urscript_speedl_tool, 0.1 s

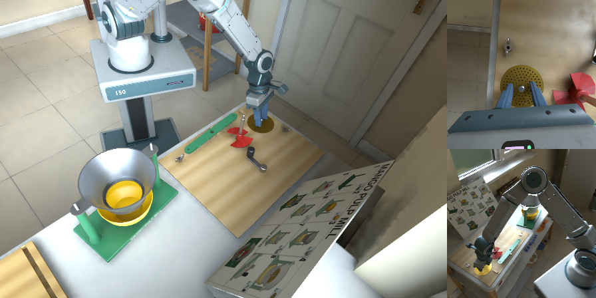R 200 696 736, 22 97 -14, -55 1 -83, 36. Base. Camera 724, 7 76 64, 100 -9 0

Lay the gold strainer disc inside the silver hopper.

speedl(in_tool([0.000, 0.000, 0.000, 0.00, 0.00, 0.00]), a=5)
rq_move(255)
set_base([0.000, 0.000, 0.00])
